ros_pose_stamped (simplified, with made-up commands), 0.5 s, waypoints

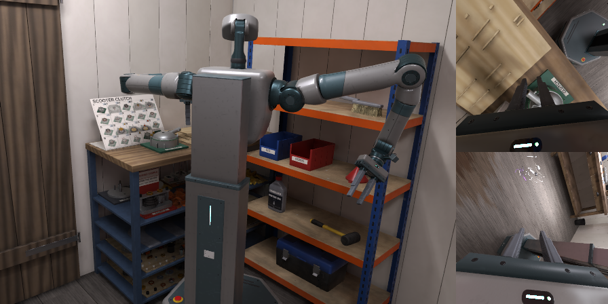R 17 -530 899, -64 30 -71, -31 74 60, 42. L 488 463 999, 0 -4 -100, -85 -52 2, 27. Base. Camera -1478 -582 1470, 89 36 -28, 38 -92 4
right_pose: {position: {x: 0.0165, y: -0.5296, z: 0.8988}, orientation: {x: 0.257, y: -0.887, z: -0.254, w: 0.287}}
right_gripper: {position: 0.0420}
left_pose: {position: {x: 0.4883, y: 0.4629, z: 0.9987}, orientation: {x: 0.872, y: -0.489, z: 0.009, w: 0.018}}
left_gripper: {position: 0.0270}
base: {forward: 0.0000, left: 0.0000, turn_left: 0.000}

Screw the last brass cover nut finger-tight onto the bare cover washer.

right_pose: {position: {x: 0.0161, y: -0.5295, z: 0.8986}, orientation: {x: 0.256, y: -0.888, z: -0.256, w: 0.284}}
right_gripper: {position: 0.0426}
left_pose: {position: {x: 0.5506, y: 0.4024, z: 0.9821}, orientation: {x: 0.999, y: 0.019, z: 0.003, w: 0.034}}
base: {forward: 0.0006, left: -0.0001, turn_left: 0.000}
